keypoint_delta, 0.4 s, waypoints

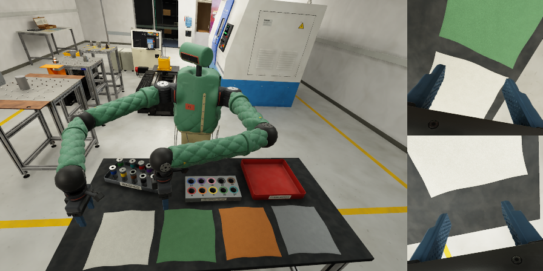R -415 727 463, 0 100 0, 8 0 -100, 68. L -111 666 513, 0 100 0, 23 0 -97, 77. Base. Camera 1747, 4 56 83, 100 -7 0

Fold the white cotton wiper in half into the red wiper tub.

R499537494499500496503501505 L449551479488499507511500493 B500500500
